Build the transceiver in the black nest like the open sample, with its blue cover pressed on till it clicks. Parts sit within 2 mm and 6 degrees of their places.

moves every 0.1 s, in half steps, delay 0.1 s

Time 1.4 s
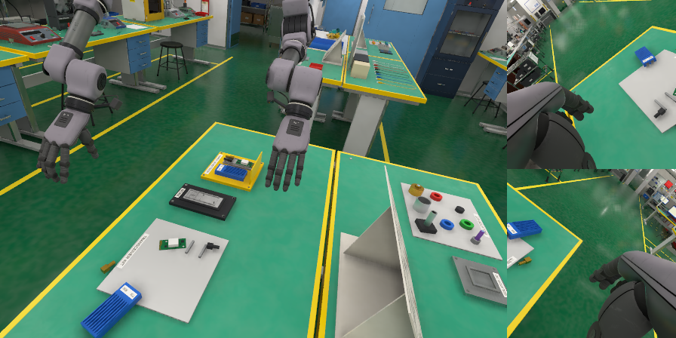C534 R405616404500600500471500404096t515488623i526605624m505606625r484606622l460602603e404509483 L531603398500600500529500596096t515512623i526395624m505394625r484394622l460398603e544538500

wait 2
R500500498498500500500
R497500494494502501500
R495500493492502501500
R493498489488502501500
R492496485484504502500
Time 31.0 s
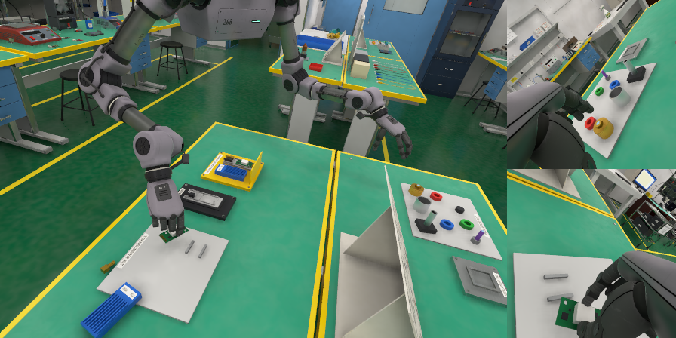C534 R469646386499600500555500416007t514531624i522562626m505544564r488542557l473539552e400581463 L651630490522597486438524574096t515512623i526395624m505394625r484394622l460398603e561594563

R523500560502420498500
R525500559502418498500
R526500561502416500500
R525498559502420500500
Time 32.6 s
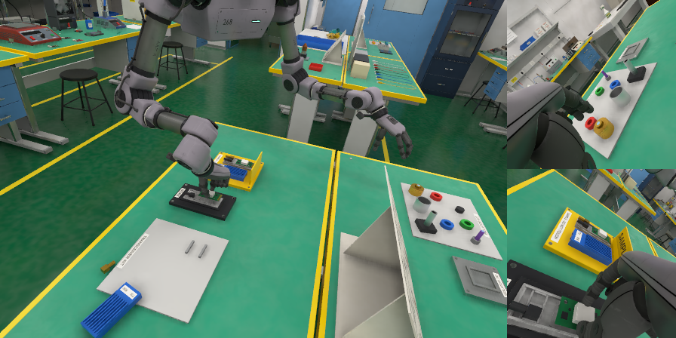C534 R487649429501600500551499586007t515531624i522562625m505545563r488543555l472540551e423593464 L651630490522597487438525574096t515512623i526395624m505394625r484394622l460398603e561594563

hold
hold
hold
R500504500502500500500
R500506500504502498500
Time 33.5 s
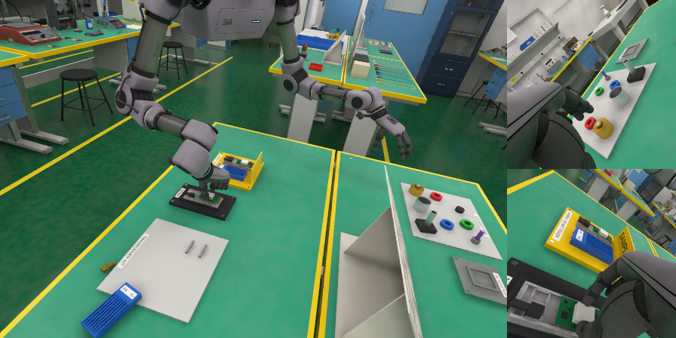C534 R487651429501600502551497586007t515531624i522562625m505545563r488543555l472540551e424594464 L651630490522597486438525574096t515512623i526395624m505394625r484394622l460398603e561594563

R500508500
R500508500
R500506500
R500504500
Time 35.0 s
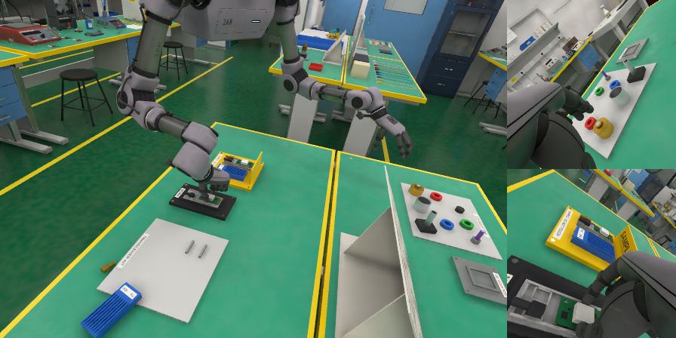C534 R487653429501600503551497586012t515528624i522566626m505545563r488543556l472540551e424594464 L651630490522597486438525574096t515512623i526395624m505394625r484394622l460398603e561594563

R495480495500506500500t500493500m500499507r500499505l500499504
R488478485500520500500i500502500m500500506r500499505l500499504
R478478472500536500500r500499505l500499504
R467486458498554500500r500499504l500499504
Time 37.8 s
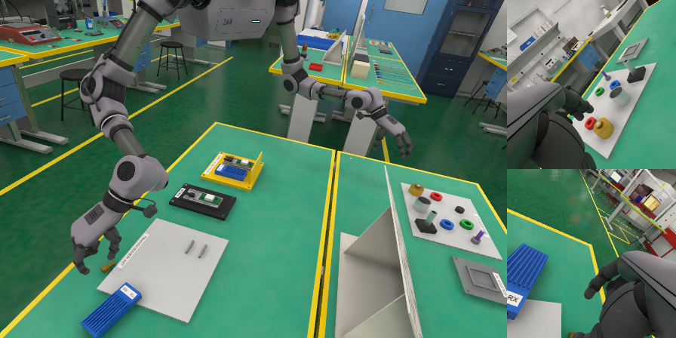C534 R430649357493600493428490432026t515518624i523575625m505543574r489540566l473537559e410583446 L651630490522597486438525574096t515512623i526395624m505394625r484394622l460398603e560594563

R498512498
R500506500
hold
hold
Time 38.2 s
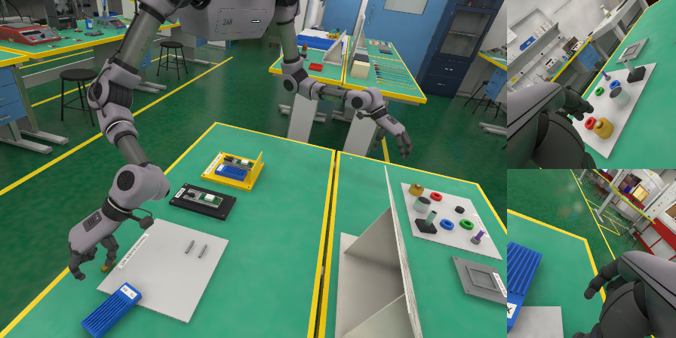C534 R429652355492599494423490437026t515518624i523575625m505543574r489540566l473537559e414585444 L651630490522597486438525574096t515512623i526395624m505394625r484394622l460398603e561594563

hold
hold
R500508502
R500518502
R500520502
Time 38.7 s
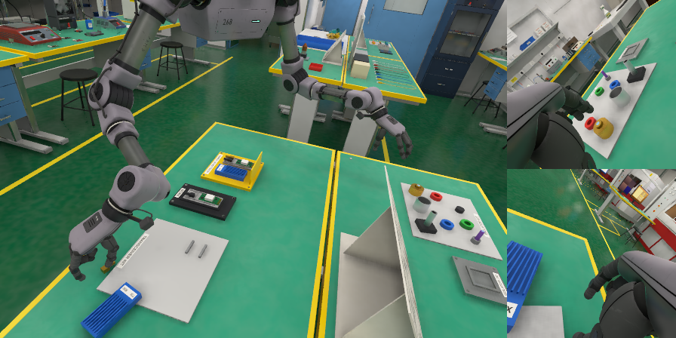C534 R429653355492599494423490437026t515518624i523575625m505543574r489540566l473537559e414585445 L651630490522597486438525574096t515512623i526395624m505394625r484394622l460398603e561594563

R500516500
R498510500
R498506500
R496504502
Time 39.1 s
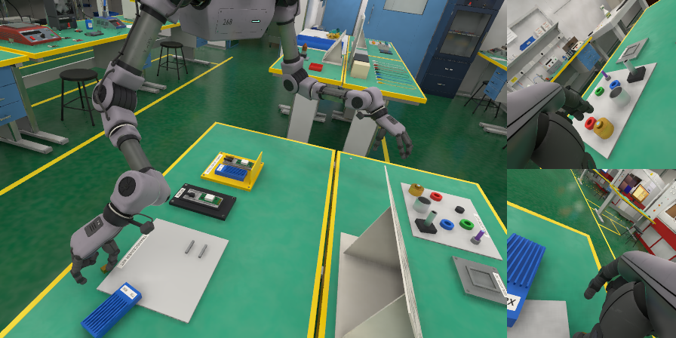C534 R429656356492599494423490437026t515518624i523575625m505543574r489540566l473537559e416587445 L651630490522597486438525574096t515512623i526395624m505394625r484394622l460398603e561594563

R493502505
R491500507
R491498507
R494494503
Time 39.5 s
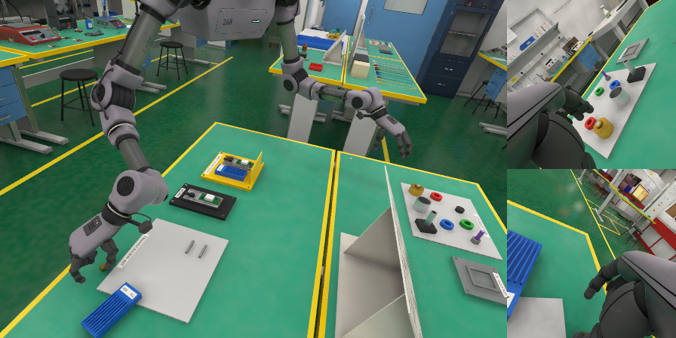C534 R428656356492599494423490437026t515518624i523575625m505543574r489540566l473537559e415586446 L651630490522597486438525574096t515512623i526395624m505394625r484394622l460398603e561594563

R500488500
hold
R500496500
hold
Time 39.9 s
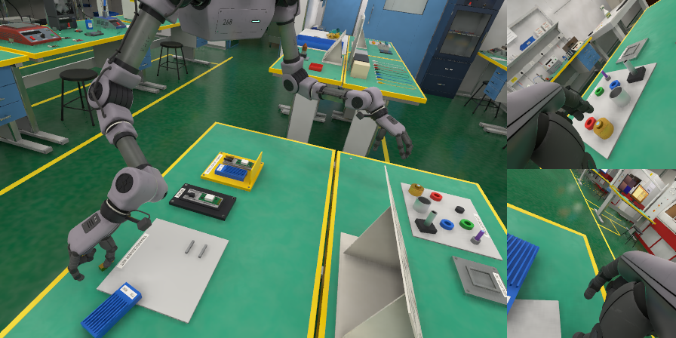C534 R427654357492599494423490437026t515518624i523575625m505543574r489540566l473537559e413585446 L651630490522597486438525574096t515512623i526395624m505394625r484394622l460398603e561594563

R500500500
R500500502498500498500
R501500508495498491500
R500498516492494481500
R499496526486490467500
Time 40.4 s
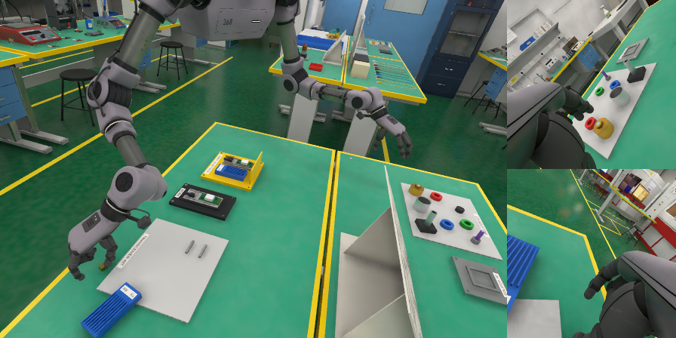C534 R428654357495600492423491437026t515518624i523575625m505543574r489540566l473537559e411585447 L651630490522597486438525574096t515512623i526395624m505394625r484394622l460398603e561594563

R500496536482486456500
R500496536485488460500
R503494526488490471500
R505494509494494485500
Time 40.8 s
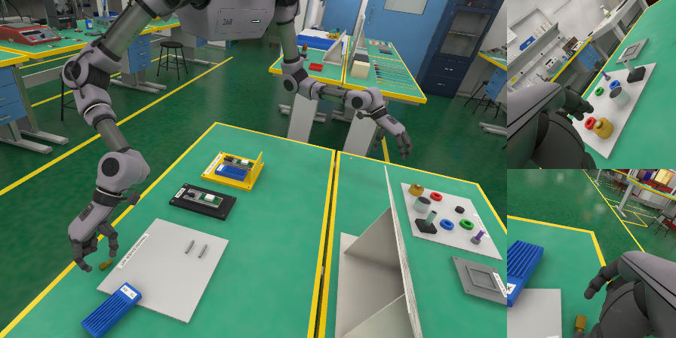C534 R429654363518597483427501431026t515518624i523575625m505543574r489540566l473537559e395574453 L651630490522597486438524574096t515512623i526395624m505394625r484394622l460398603e561594563

hold
R500498500500500498500
R500500500
hold
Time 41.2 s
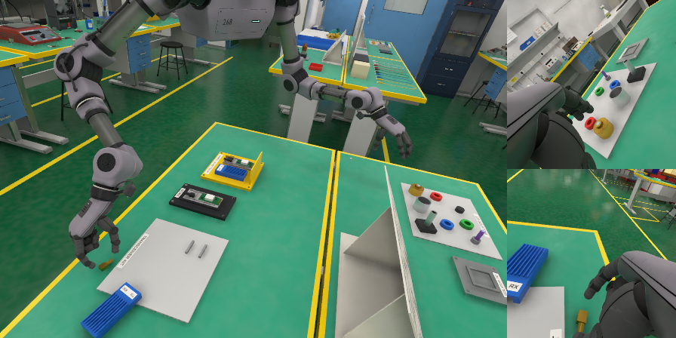C534 R430653365528594480430506429026t515518624i523575625m505543574r489540566l473537559e392571453 L651630490522597486438525574096t515512623i526395624m505394625r484394622l460398603e561594563

hold
hold
R500510502500502500500
R500520502500504500500
R500524502
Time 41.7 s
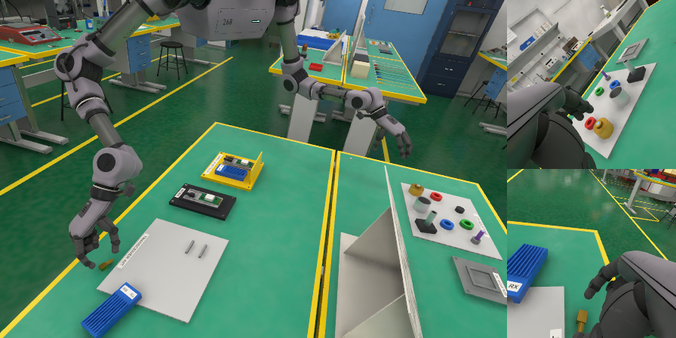C534 R430653365528594479429506429026t515518624i523575625m505543574r489540566l473537559e392571454 L651630490522597486438525574096t515512623i526395624m505394625r484394622l460398603e561594563

R500522502500502500500
R500518500
R500512502
R500506500
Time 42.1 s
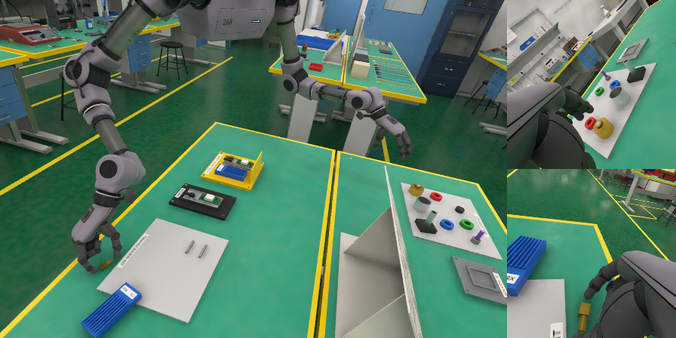C534 R430658365528594479428506431026t515518624i523575625m505543574r489540566l473537559e396576456 L651630490522597486438525574096t515512623i526395624m505394625r484394622l460398603e561594563

hold
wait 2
Rt500503500i500498500
Rt500507500i499494500
Rt500510500i499491500
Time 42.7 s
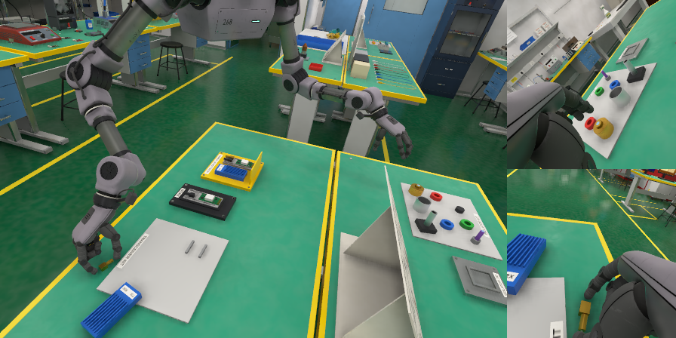C534 R430659365528594479428506431026t515518624i523574625m505543574r489540566l473537559e396576456 L651630490522597486438525574096t515512623i526395624m505394625r484394622l460398603e561594563

Rt500501500i500499500
Rt501504499i500496499m500500498r500500499l500500499
Rt501508498i499492498m500500497r500500497l500500497
R502498500502500504500t501510498i499490498m500500497
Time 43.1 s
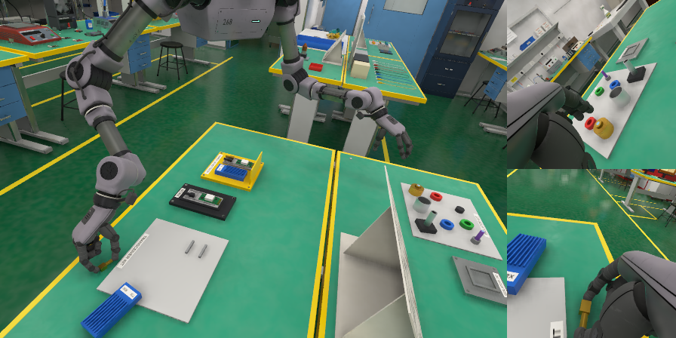C534 R430659365528594479428506431017t515524624i522569625m505543573r489540565l473537559e396576456 L651630490522597486438525574096t515512623i526395624m505394625r484394622l460398603e561594563

R502492500509500511500t500510498i499490497m500500497r500500497
R505490495519500526500t501509499i499492498m500500497r500500497l500500498
R507488491529500541500t502507499i500493499m500500497l500500498
R513490490537500552500t502506499i499495499m500500497r500500497l500500498
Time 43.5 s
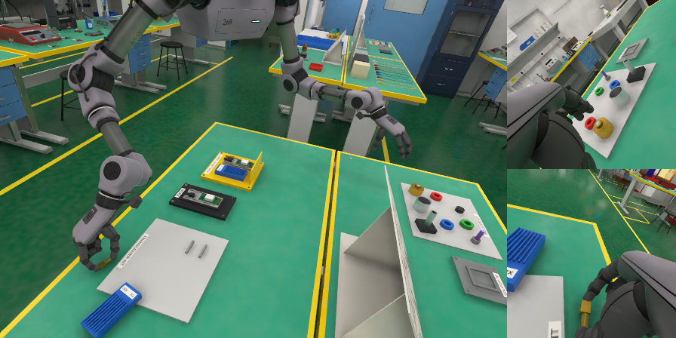C534 R429658365515598488428503431016t514524624i522568625m505543569r489540561l473537556e399578454 L651630490522597486438524574096t515512623i526395624m505394625r484394622l460398603e561594563

R513494492541500555500t502507499i499493499m500500497r500501497l500501498
R513498492543502557500t501509498i499491498m500500497l500501498
R511502493546502559500t501510498i499490498m500500497r500501498l500501498
R513504492544500559500t501511498i499489497r500501498l500501498
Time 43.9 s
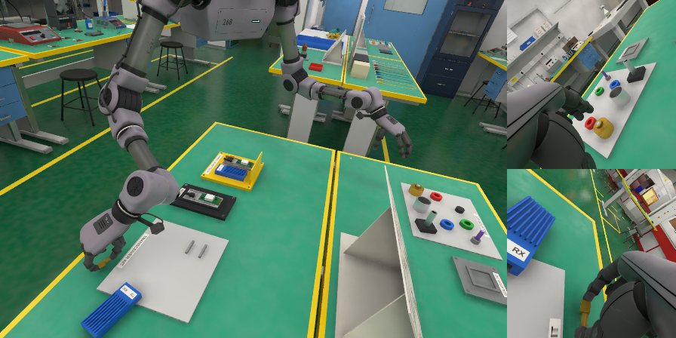C534 R430656364477596517428495431016t514524624i522568625m505543566r488541558l473538553e420588446 L651630490522597487438525574096t515512623i526395624m505394625r484394622l460398603e560594563

R511508495541500557500t502512498m500501498
R512510497534500548500t503513497i499487496r500501499l500501499
R508510497526498535500i499488497m500501499r500501499l500501499
R504506500515498520500
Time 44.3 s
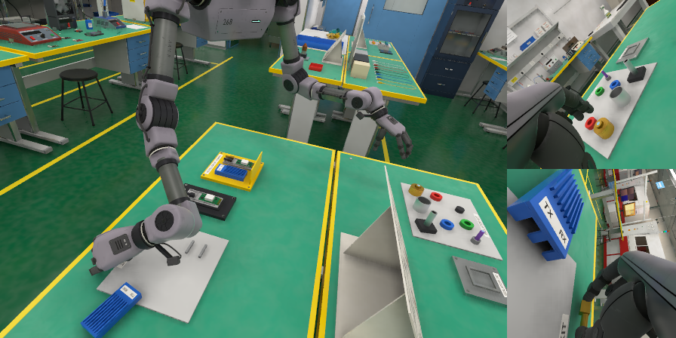C534 R431657364446573542430489429016t514525624i522568625m505544563r488542556l472539551e448590433 L651630490522597487438525574096t515512623i526395624m505394625r484394622l460398603e560594563

hold
hold
hold
hold
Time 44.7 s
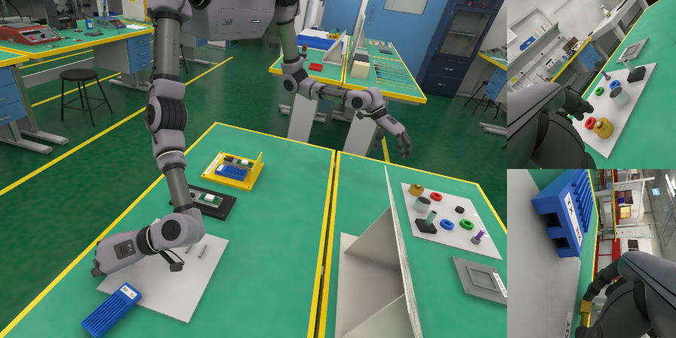C534 R431658364441568544432488428016t514525624i522568626m505545563r488543556l472540551e456589429 L651630490522597486438525574096t515512623i526395624m505394625r484394622l460398603e561594563

R500502500t502510498i499490497
Rt501503499i500497499
R500502500t500499500i500501500
hold
R500498500495500495500i500501500
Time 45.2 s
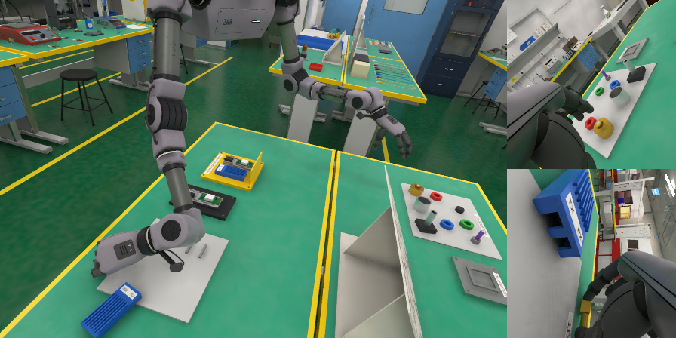C534 R431658364441568544432488428018t514524624i522569625m505545563r488543556l472540551e456589429 L651630490522597486438525574096t515512623i526395624m505394625r484394622l460398603e561594563

R498496500490500487500t500499500i500501500
R492494503483500478500t500497500i500503500
R493494505478500468500t500494500i500505500m500499503r500499503l500499502
R493494505473500463500m500499507r500498506l500499504
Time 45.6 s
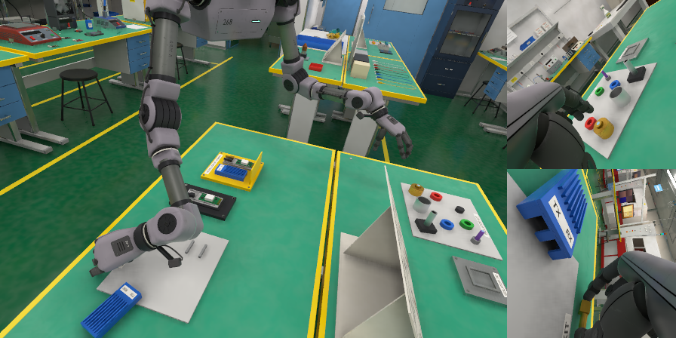C534 R431658364447576539431489429020t514522624i523571626m505545563r488543556l472540551e448591434 L651630490522597486438525574096t515512623i526395624m505394625r484394622l460398603e561594563

R493496505471500459500m500498507r500498508l500499505
R493496505471500459500t501499500m500500506r500499506l500499505
R493498505471500459500m500500504r500499504l500499504
R493500505471500461500m500501503l500499503
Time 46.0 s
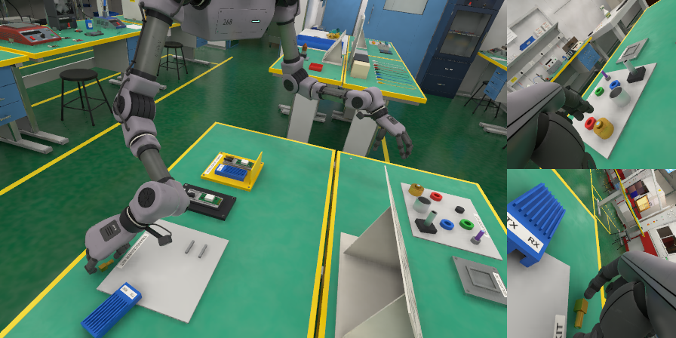C534 R431657365471593521428494430026t514517624i523575626m505543571r489540563l473539556e428591443 L651630490522597486438524574096t515512623i526395624m505394625r484394622l460398603e561594563

R493502505473500463500m500500502l500499502
R495504505480500472500r500500501
R496504502488502481500m500500501
hold
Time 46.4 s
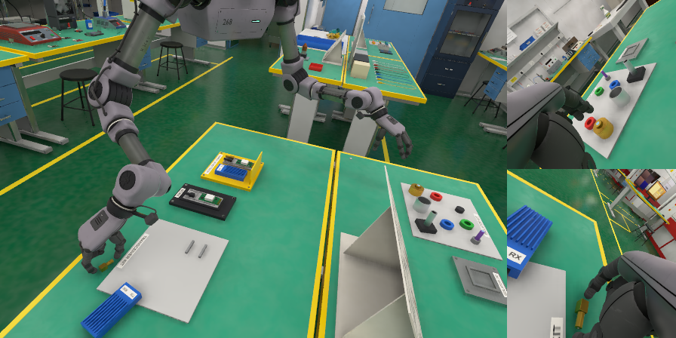C534 R430658365496600503428499431027t515517624i523575626m505543574r489540565l473537559e411585450 L651630490522597486438524574096t515512623i526395624m505394625r484394622l460398603e561594563

R500500500498500496500
hold
hold
hold
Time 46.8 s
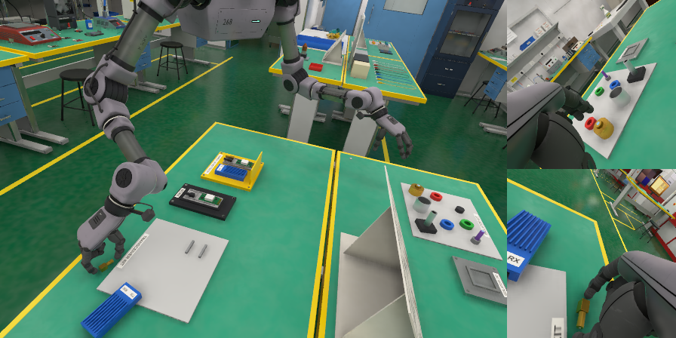C534 R430658365500600500427500431027t515517624i523575626m505543574r489540566l473537559e409584450 L651630490522597486438525574096t515512623i526395624m505394625r484394622l460398603e561594563

R500500498500498500500
R501500496500496500500
R501500496
hold
hold
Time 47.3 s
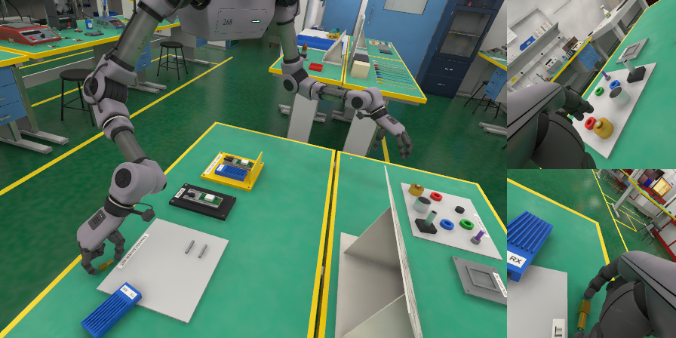C534 R430658364500600500429500430027t515517624i523575626m505543574r489540566l473537559e409584450 L651630490522597486438525574096t515512623i526395624m505394625r484394622l460398603e561594563

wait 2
Rt500503500i500497500
Rt500507500i499493500
Rt500510500i499490500
Rt500501500i500498500
Rt500505499i499494498m500500499r500500499l500500499
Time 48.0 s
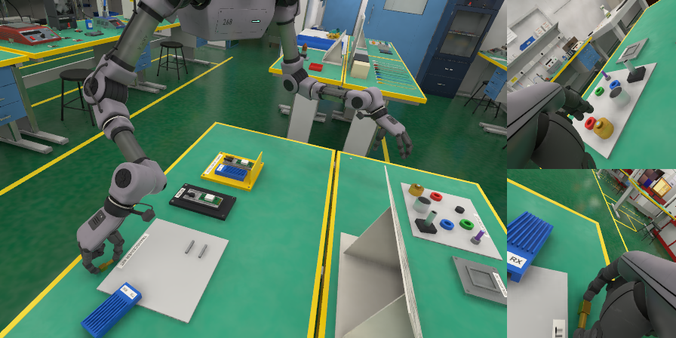C534 R431658364500600500429500430018t515523624i522569626m505543574r489540566l473537559e409584450 L651630490522597486438525574096t515512623i526395624m505394625r484394622l460398603e561594563

Rt501510498i499490497m500500497r500500497l500500498
Rt501513497i499488497l500500497
Rt502513497m500500497r500500497
R500496500i499488497m500500497r500500497l500500498
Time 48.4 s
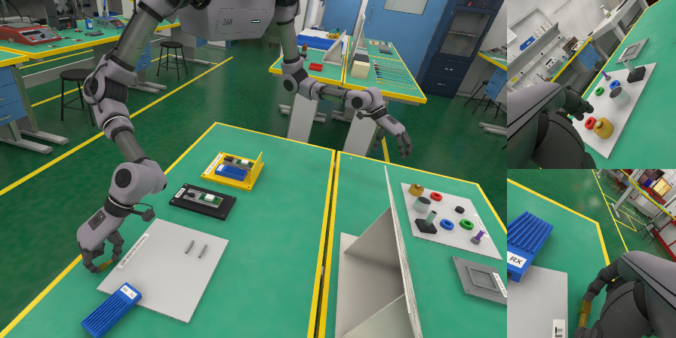C534 R431658364500600500429500430016t514524624i522568625m505544572r489540563l473537557e409584450 L651630490522597486438525574096t515512623i526395624m505394625r484394622l460398603e561594563

R500490500m500500497l500500498
R502478504500494500500m500500497r500500497l500500498
R508464513500488500500
R518458534500474500500m500500497r500501497l500501498
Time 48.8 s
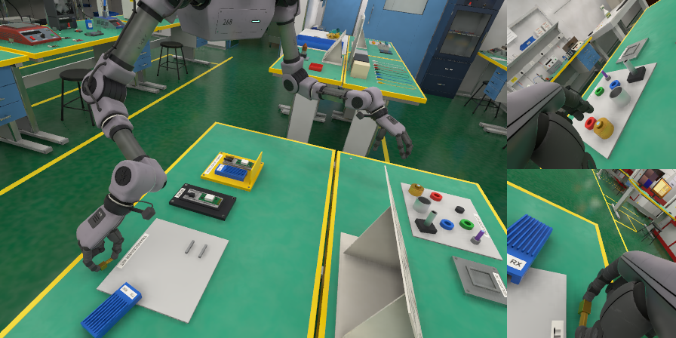C534 R431656365500600500430500429016t514525624i522568625m505544568r489540560l473537555e407583450 L651630490522597486438525574096t515512623i526395624m505394625r484394622l460398603e561594563

R531458557500458500500
R540468576502444500500m500500497r500501498l500501498
R547480587502434500500
R552490592500428500500
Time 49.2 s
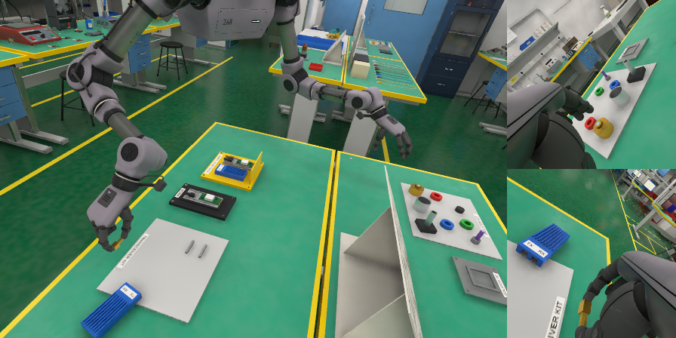C534 R437647375500600500452500412016t514525624i522568625m505544565r488541557l473538553e396576456 L651630490522597486438524574096t515512623i526395624m505394625r484394622l460398603e561594563

R554498596500426498500m500501498r500501499l500501499
R554500596502428498500
R554500596502428498500
R552502594502428498500
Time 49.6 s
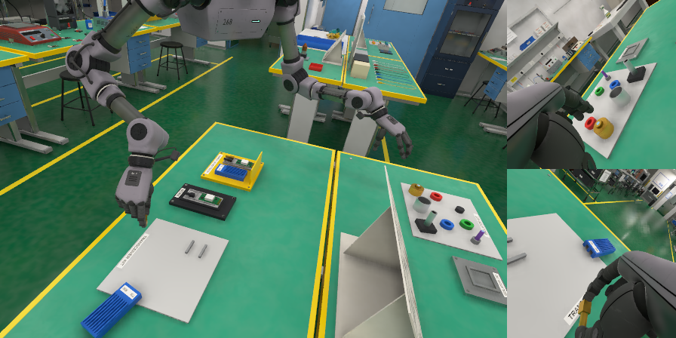C534 R448646395499600500502500400016t514525624i522568625m505544563r488542556l472539551e390572472 L651630490522597486438524574096t515512623i526395624m505394625r484394622l460398603e561594563

R552502596502426498500
R552502594502428498500
R554500594502426498500
R554504592502428498500
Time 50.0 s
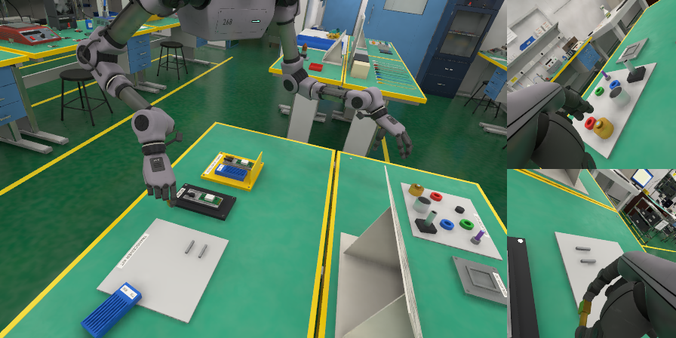C534 R459646415499600500552500414016t514525624i522568625m505545562r488542556l472539551e391570488 L651630490522597486438524574096t515512623i526395624m505394625r484394622l460398603e561594563

R549508587502434498500
R541512570502446498500
R530514549502462498500
R517514526502478498500
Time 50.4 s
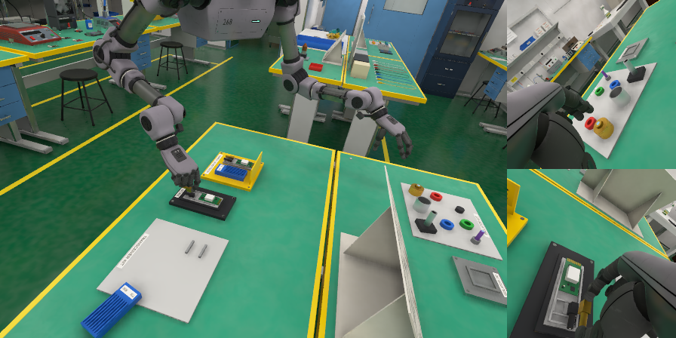C534 R468647431499600499582500443016t514525624i522568625m505545562r488542556l472539551e396572500 L651630490522597486438525574096t515512623i526395624m505394625r484394622l460398603e561594563

R507512511502490498500
hold
hold
hold
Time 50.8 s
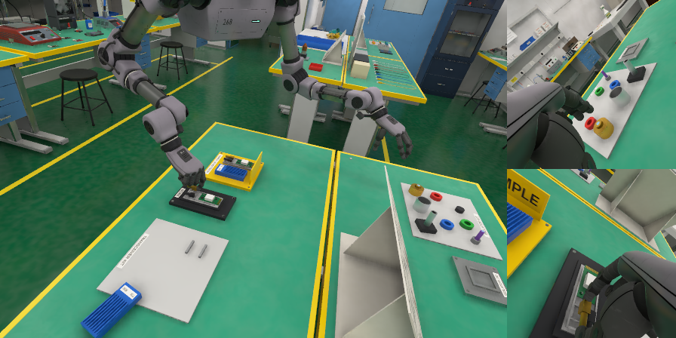C534 R471649436500600500590500456016t514525624i522568625m505545562r488542556l472539551e398573501 L651630490522597486438525574096t515512623i526395624m505394625r484394622l460398603e561594563

R500502500
hold
hold
hold
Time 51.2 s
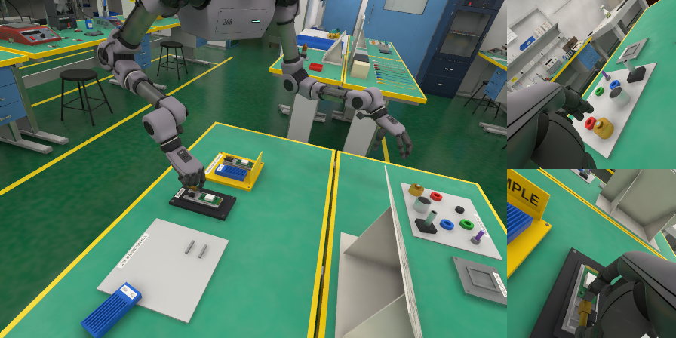C534 R471650436500600500590500455016t514525624i522568625m505545562r488542556l472539551e398573501 L651630490522597486438525574096t515512623i526395624m505394625r484394622l460398603e561594563

R500502500500502500500
R500506500500504500500
R500510502500504500500t504512498r500501500l500501500
R500512502
R500510500
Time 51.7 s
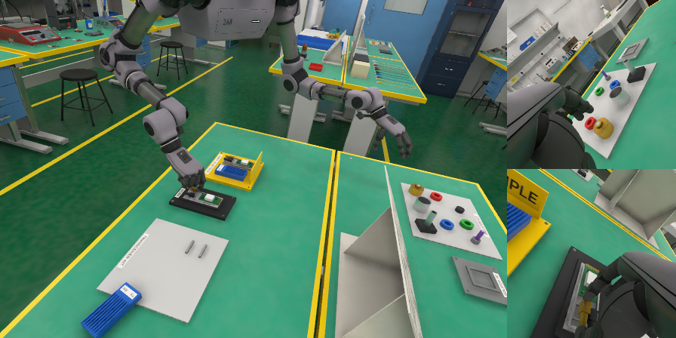C534 R471651436500600500589500454016t515525624i522568625m505545562r488542556l472540551e399573502 L651630490522597486438525574096t515512623i526395624m505394625r484394622l460398603e561594563

R500508500
R500508500
R500508500
R500506500t501512497
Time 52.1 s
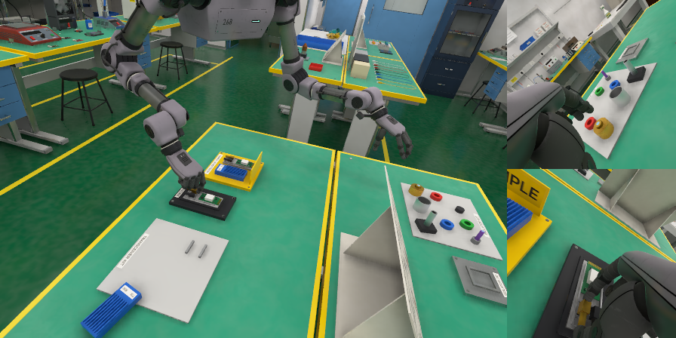C534 R471653436500600500588500453017t516524624i522568625m505545562r488543556l472540551e400574502 L651630490522597486438525574096t515512623i526395624m505394625r484394622l460398603e561594563

R500504500
hold
hold
Rt501506499i500494499
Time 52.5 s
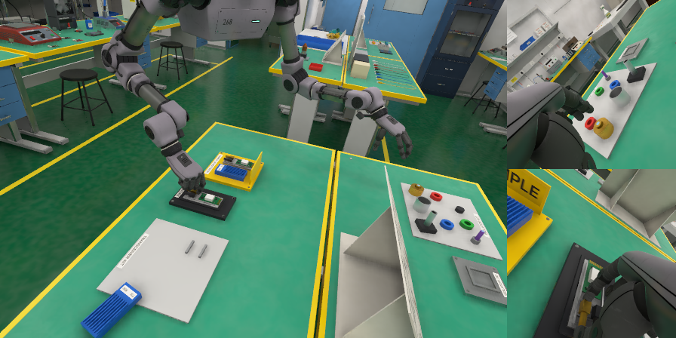C534 R471654436500600500588500453017t515525624i522568625m505545562r488543556l472540551e401574502 L651630490522597486438525574096t515512623i526395624m505394625r484394622l460398603e561594563

R500500500t501500500i500500501
R500498500t500499500i500501500
hold
R500498500t500499500i500501499
Rt500499500
R500494500t500495500i500505500m500500501
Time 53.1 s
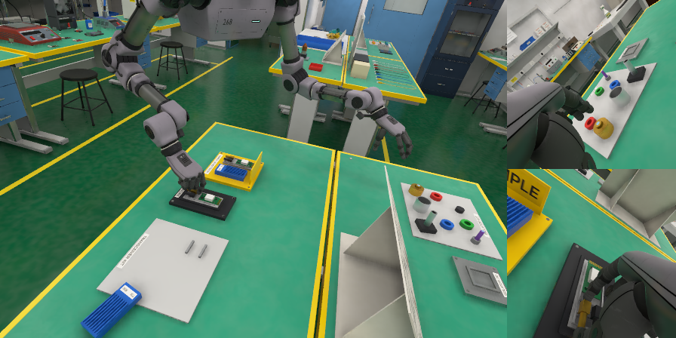C534 R471653436500600500588500453019t515523624i523570626m505545562r488543556l472540551e401574502 L651630490522597486438525574096t515512623i526395624m505394625r484394622l460398603e561594563

R500490498t500492500i501508500m500499505r500498504l500499504
R500482496t500489500i501511500m500498507r500497506l501498505
R499478490500502500500m500498507r500497507l501498506
R492476469m500500506r500499506l500499504
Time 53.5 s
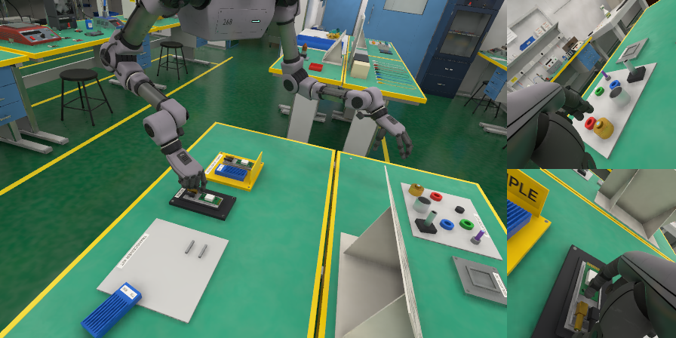C534 R471651435500600500589500453030t515515624i523578625m505543567r488541559l473539554e399573502 L651630490522597486438525574096t515512623i526395624m505394625r484394622l460398603e561594563

R485478445500504500500m500501505l500499503
R480486416500506500500
R476494400502506500500r500500501l500500501
R474496390502506500500
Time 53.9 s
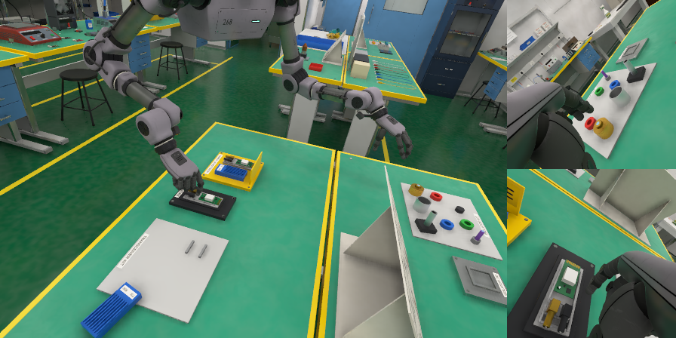C534 R468647425500600501587500451037t515510624i524582625m505543574r489540565l473537559e391571487 L651630490522597486438524574096t515512623i526395624m505394625r484394622l460398603e561594563

R472498389500506500500
R474500390500508500500
R475500392500508500500
R474500390500506500500
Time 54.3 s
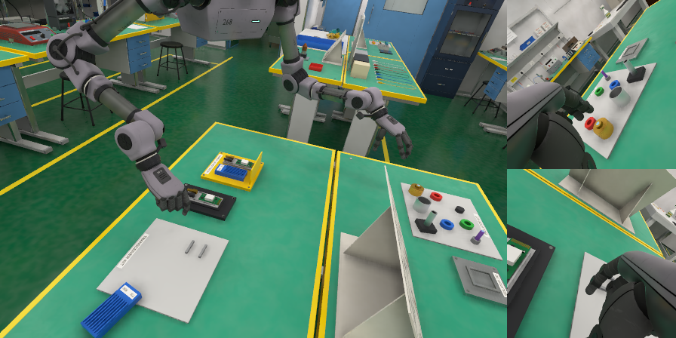C534 R462647402501600502585500447037t515510624i524582625m505544574r489540566l473538559e384563459 L651630490522597486438524574096t515512623i526395624m505394625r484394622l460398603e561594563

R472500391500506500500
R472500391500508500500
R472500391502508500500
R475500392502506500500
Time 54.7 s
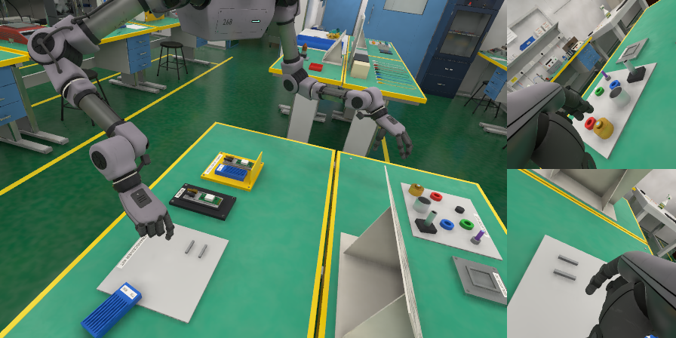C534 R457647379501600503582501443037t515510624i524582625m505544574r489540566l473538559e386558441 L651630490522597486438525574096t515512623i526395624m505394625r484394622l460398603e561594563

R474500388500506500500
R474500388500506502500
R473500393500506502500
R475504396500508500500
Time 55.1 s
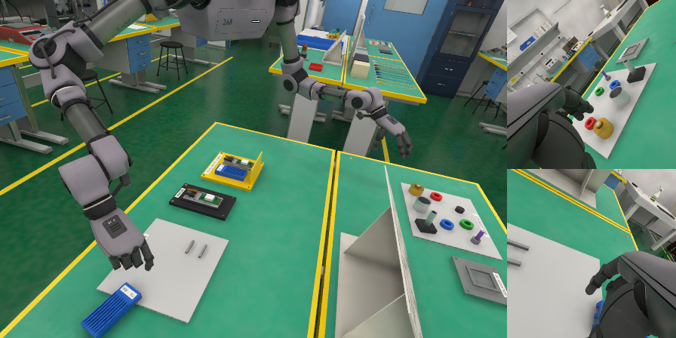C534 R452647359502600504580501440037t515510624i524582625m505544574r489540566l473538559e394560430 L651630490522597486438525574096t515512623i526395624m505394625r484394622l460398603e560594563

R479506410500506500500
R484510433500504500500
R489512457
R494512481500502502500
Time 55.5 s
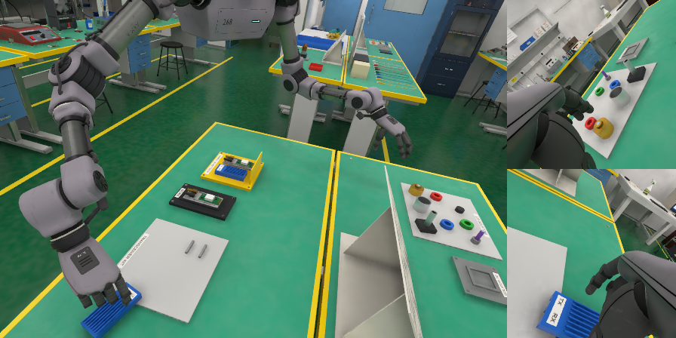C534 R447647338503600505577501436037t515510624i524582625m505544574r489540566l473538559e409567420 L651630490522597487438525574096t515512623i526395624m505394625r484394622l460398603e560594563

hold
R500504500
hold
hold
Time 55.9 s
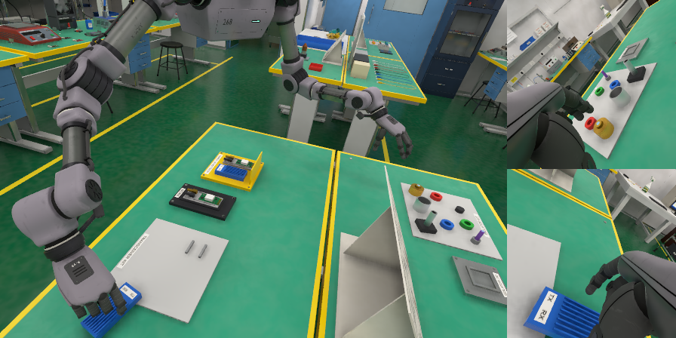C534 R445649334502600505576502435037t515510624i524582625m505544574r489540566l473538559e413568419 L651630490522597486438525574096t515512623i526395624m505394625r484394622l460398603e561594563

hold
R500512500
R500524502
R502528502
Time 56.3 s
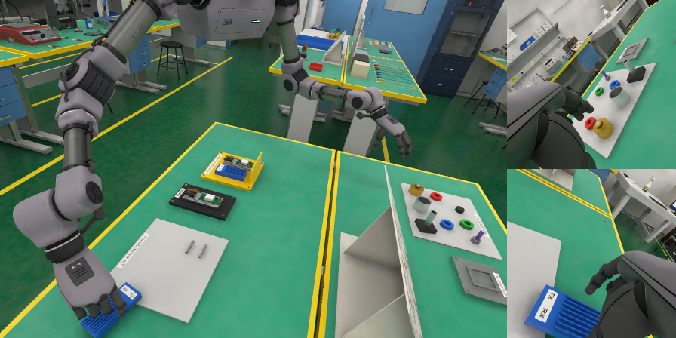C534 R445651334502600505576502435037t515510624i524582625m505544574r489540566l473538559e414569419 L651630490522597486438525574096t515512623i526395624m505394625r484394622l460398603e561594563

R500526500
R500522500
R500514500
R500508502
